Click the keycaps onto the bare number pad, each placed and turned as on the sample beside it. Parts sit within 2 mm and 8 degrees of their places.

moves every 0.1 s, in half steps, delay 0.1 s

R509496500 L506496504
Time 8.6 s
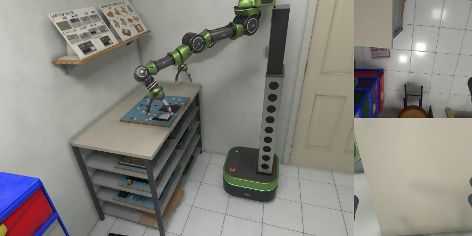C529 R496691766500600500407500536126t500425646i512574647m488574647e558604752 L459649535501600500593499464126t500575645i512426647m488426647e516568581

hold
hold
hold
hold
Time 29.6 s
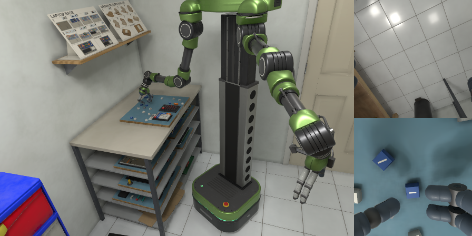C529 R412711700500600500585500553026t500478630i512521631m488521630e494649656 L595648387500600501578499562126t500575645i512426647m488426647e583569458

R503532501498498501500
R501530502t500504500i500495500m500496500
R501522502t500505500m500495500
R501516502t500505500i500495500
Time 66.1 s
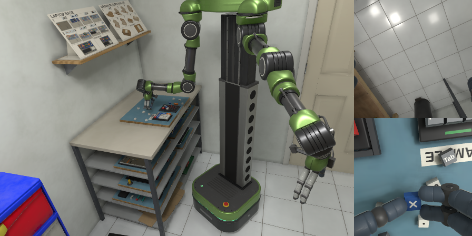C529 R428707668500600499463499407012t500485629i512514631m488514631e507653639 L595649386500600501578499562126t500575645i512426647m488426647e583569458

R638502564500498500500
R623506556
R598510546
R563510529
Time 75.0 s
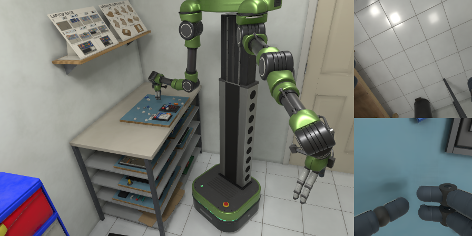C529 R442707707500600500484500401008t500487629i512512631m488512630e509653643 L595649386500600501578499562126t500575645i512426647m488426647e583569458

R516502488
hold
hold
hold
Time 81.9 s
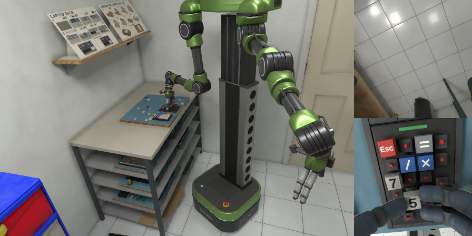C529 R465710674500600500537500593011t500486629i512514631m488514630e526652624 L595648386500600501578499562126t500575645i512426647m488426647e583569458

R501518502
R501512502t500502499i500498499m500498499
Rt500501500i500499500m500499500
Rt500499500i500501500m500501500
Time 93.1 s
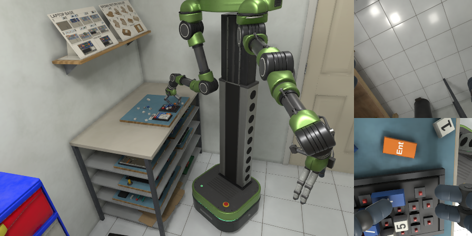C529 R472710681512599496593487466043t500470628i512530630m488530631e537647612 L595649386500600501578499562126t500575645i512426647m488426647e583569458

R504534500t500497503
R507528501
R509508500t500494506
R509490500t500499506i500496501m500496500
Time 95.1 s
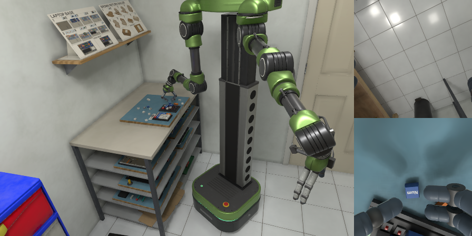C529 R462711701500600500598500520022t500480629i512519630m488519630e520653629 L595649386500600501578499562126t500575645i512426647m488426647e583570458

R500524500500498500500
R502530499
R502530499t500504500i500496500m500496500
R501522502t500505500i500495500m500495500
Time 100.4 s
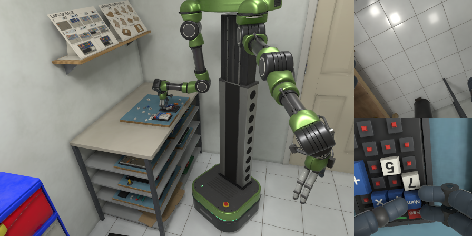C529 R454711673500600500462500407011t500486629i512514631m488514631e530652634 L595649386500600501578499562126t500575645i512426647m488426647e583569458

Rt500497500i500502500m500502500
Rt500496500i500504500m500504500
Rt500495501i500505500m500505500
Rt500492501i500505500m500505500
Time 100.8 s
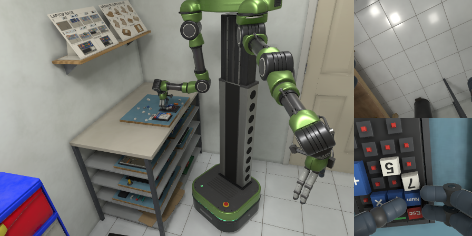C529 R454711673500600500462500407016t500484628i512517631m488517631e530652634 L595649386500600501578499562126t500575645i512426647m488426647e583569458

Rt500492501
Rt500492501
hold
R501500502498500501500
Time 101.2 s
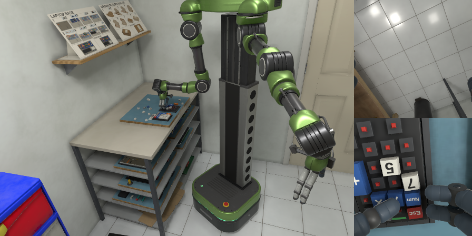C529 R454711673500600500462500407027t500477629i512521631m488521631e530652634 L595649386500600501578499562126t500575645i512426647m488426647e583569458

R500494500495500503500
R498486496487500506500t500498502
R495484485481500507500t500500501
R490488476478500509500t500503500
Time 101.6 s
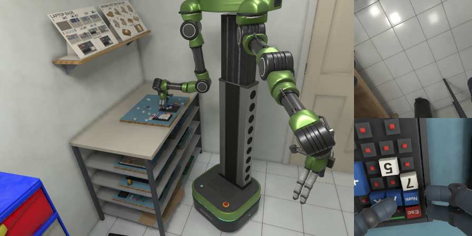C529 R454710672498600497462496407030t500474630i512521631m488521631e531652633 L595649386500600501578499562126t500575645i512426647m488426647e583569458

R491498478481500507500
R494506487
R498516496
R498526501
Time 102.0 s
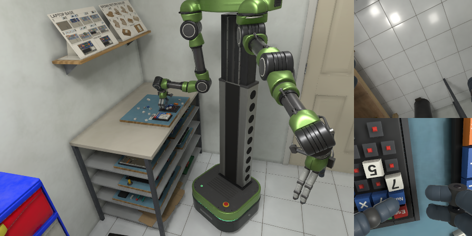C529 R453710668495599488463487408027t500477630i512521631m488521631e531652633 L595649386500600501578499562126t500575645i512426647m488426647e583569458

R501530502
R500536500
R499534498
R498528496t500496505
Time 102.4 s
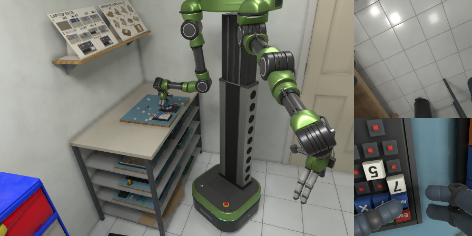C529 R453712669494599489462487408023t500481625i512521631m488521631e530652633 L595649386500600501578499562126t500575645i512426647m488426647e583569458

R498508496t500495507
R497488495t500494508
R495480498t500493509
R488478503497502499500
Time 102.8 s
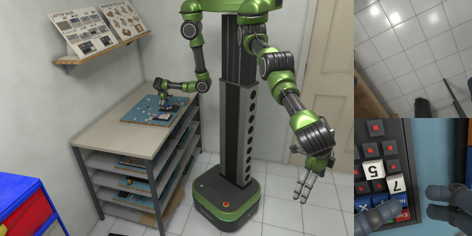C529 R453711669495599488462487408025t500479629i512521631m488521631e530652633 L595649386500600501578499562126t500575645i512426647m488426647e583570458

R469482515502508499500t500496504
R451488526505516497500t500498501
R425494537509524496500t500502497
R405498547511530495500t500503496
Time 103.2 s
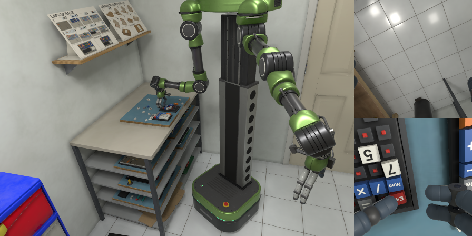C529 R448708670495599490458489410029t500474634i512521631m488521631e526653634 L595649386500600501578499563126t500575645i512426647m488426647e583569458

R390500552513534494500
R386502554512536492500
R397510548510532493500
R417520540508526494500
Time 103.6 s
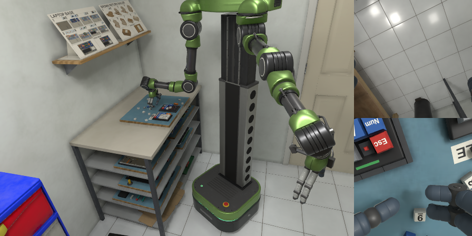C529 R429709679498600497440497420026t500478630i512521631m488521631e502652642 L595648386500600501578499562126t500575645i512426647m488426647e583570458

R448518525
R474512515504510498500
R492504506
hold
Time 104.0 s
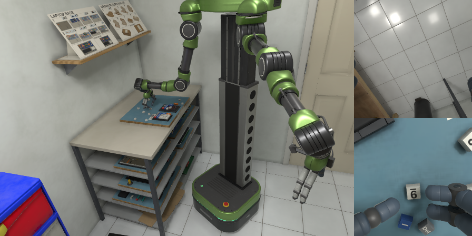C529 R422711683500600500434500425026t500478630i512521631m488521631e493650645 L595648387500600501578499562126t500575645i512426647m488426647e583569458

hold
hold
R501512502
R501524502
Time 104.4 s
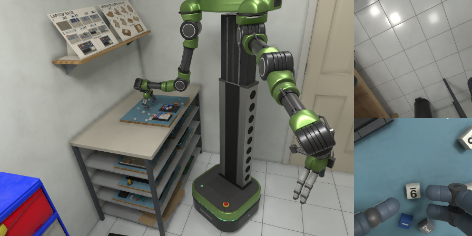C529 R422711683500600500434500425026t500478630i512521631m488521631e493650645 L595648386500600501578499562126t500575645i512426647m488426647e583570458

R501530502
R501530502t500505500i500495500m500495500
R501522502
R501516502t500505500i500495500m500494500
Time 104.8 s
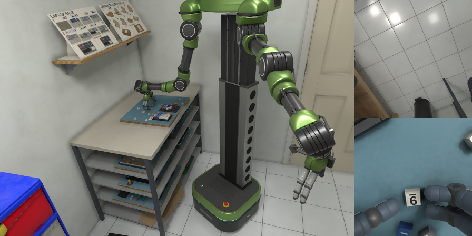C529 R422716682500600500434500425022t500480630i512519631m488519631e493650645 L595648386500600501578499562126t500575645i512426647m488426647e583570458

Rt500505500i500495500m500494500
Rt500501499i500499499m500499499
R501500502t500503498i500497498m500498498
R501496502t500503498i500498499m500498499
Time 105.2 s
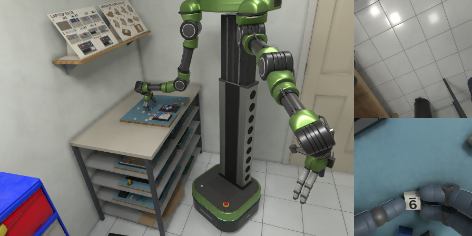C529 R422717682500600500434500425014t500484629i512515631m488514631e492650645 L595649386500600501578499562126t500575645i512426647m488426647e583569458

R501492502m500498499
R501484502
R505468502500498500500i500498499m500498499
R516454501500496500500
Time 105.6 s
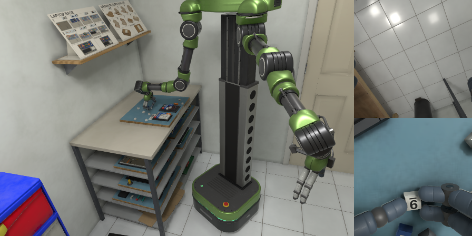C529 R422715682500600500434500425012t500485628i512514630m488514630e493650645 L595648386500600501578499562126t500575645i512426647m488426647e583569458

R540452500500490500500
R566462499500482500500
R601476497500474500500
R627488496500468500500t500501500
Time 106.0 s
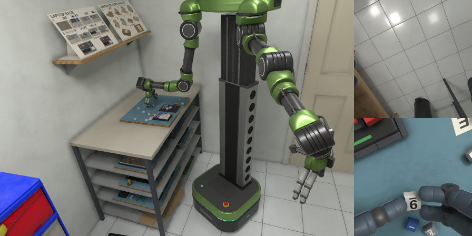C529 R429709682500600500439500421011t500485628i512514630m488514630e499652643 L595648386500600501578499562126t500575645i512426647m488426647e583569458

R646496493500464500500
R650500493499462498500
R633504495499466498500
R607510496500472500500
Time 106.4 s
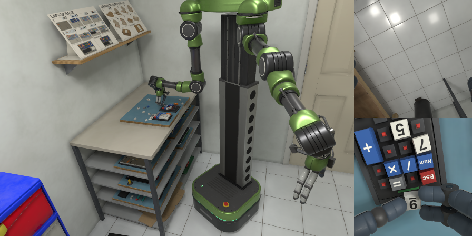C529 R451708680500600500455500411012t500485629i512514630m488514630e521653636 L595649386500600501578499562126t500575645i512426647m488426647e583569458

R568510498500482500500
hold
hold
R504502503
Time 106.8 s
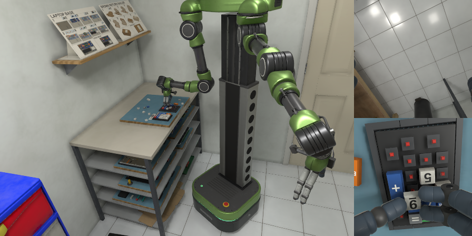C529 R462709680500600500464500407012t500485629i512514630m488514630e534651630 L595649386500600501578499562126t500575645i512426647m488426647e583569458

hold
hold
R501506502500498500500
R499510503500494500500
R498514501
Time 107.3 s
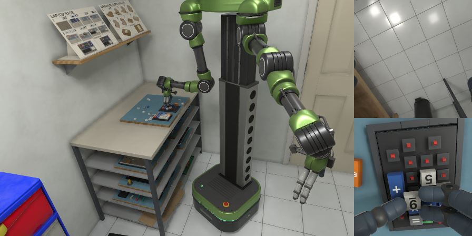C529 R462709680500600500465500406012t500485629i512514630m488514630e535651629 L595649386500600501578499562126t500575645i512426647m488426647e583569458

R499512503
R499510503
hold
Rt500501500i500499500m500499500
